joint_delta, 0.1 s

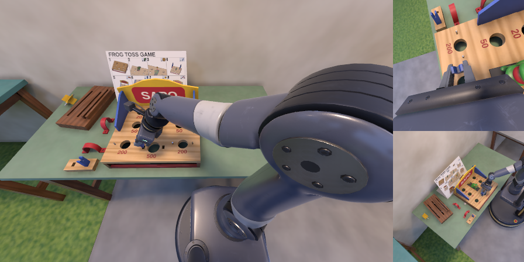R joints -46 11 102 38 44 -67, 295 382 126, 0 62 -79, 100 0 0, 23. Torso joints 304. Base. Head 0 53. Camera 14 154 561, 60 0 -80, 0 -100 0

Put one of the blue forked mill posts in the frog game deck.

R500505505510491489477 B500500500
